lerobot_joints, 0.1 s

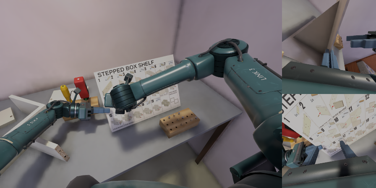R joints 90 30 -108 114 -139 76 116, 508 -92 168, 64 -3 -77, -28 -94 -19, 70. L joints 58 12 -72 41 -40 65 -70, 551 -36 106, -11 -95 -30, -87 -5 49, 2. Torso joints 407. Base. Head -22 42. Camera 107 -31 581, 69 -28 -67, -37 -93 0
{"right_j1.pos": 89.5, "right_j2.pos": 30.4, "right_j3.pos": -107.5, "right_j4.pos": 113.6, "right_j5.pos": -139.0, "right_j6.pos": 75.9, "right_j7.pos": 116.0, "right_grip.pos": 63, "left_j1.pos": 58.0, "left_j2.pos": 12.5, "left_j3.pos": -72.1, "left_j4.pos": 40.8, "left_j5.pos": -40.0, "left_j6.pos": 65.4, "left_j7.pos": -70.5, "left_grip.pos": 2, "t1.pos": 406.8, "forward.pos": 0.0, "left.pos": 0.0, "turn_left.pos": 0.0, "pan.pos": -21.9, "tilt.pos": 42.0}

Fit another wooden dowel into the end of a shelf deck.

{"right_j1.pos": 89.5, "right_j2.pos": 30.4, "right_j3.pos": -107.5, "right_j4.pos": 113.7, "right_j5.pos": -139.0, "right_j6.pos": 75.9, "right_j7.pos": 116.0, "right_grip.pos": 63, "left_j1.pos": 57.4, "left_j2.pos": 13.5, "left_j3.pos": -72.2, "left_j4.pos": 44.6, "left_j5.pos": -40.6, "left_j6.pos": 61.1, "left_j7.pos": -68.9, "left_grip.pos": 0, "t1.pos": 406.7, "forward.pos": -0.1, "left.pos": 0.1, "turn_left.pos": 0.0, "pan.pos": -21.9, "tilt.pos": 42.0}
